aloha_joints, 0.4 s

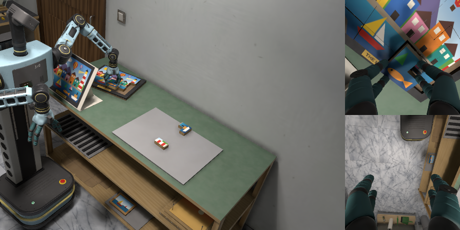R joints 113 48 -97 101 -73 97 144, 461 -191 290, 0 0 -100, 0 100 0, 112, tips 19 -66 131, 19 66 131, -19 66 131, -19 -66 131. L joints 55 130 -100 105 -74 49 21, 121 618 61, -1 0 -100, 57 82 0, 55, tips 18 35 131, 19 -36 131, -19 -36 131, -19 36 131. Torso joints 702. Base. Camera 1441 -856 1301, -38 71 -59, 81 56 15
[0.956, 2.270, -1.751, 1.824, -1.288, 0.859, 0.375, 0.49, 0.018, 0.035, 0.131, 0.019, -0.036, 0.131, -0.019, -0.036, 0.131, -0.019, 0.036, 0.131, 1.976, 0.831, -1.701, 1.770, -1.270, 1.684, 2.510, 1.00, 0.019, -0.066, 0.131, 0.019, 0.066, 0.131, -0.019, 0.066, 0.131, -0.019, -0.066, 0.131, 0.702, 0.000, 0.000, 0.000]

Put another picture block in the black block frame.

[0.959, 2.248, -1.781, 1.807, -1.290, 0.830, 0.370, 0.36, 0.018, 0.028, 0.130, 0.019, -0.022, 0.130, -0.019, -0.022, 0.129, -0.019, 0.022, 0.129, 1.976, 0.831, -1.701, 1.770, -1.270, 1.684, 2.510, 1.00, 0.019, -0.066, 0.131, 0.019, 0.066, 0.131, -0.019, 0.066, 0.131, -0.019, -0.066, 0.131, 0.702, 0.000, 0.000, 0.000]
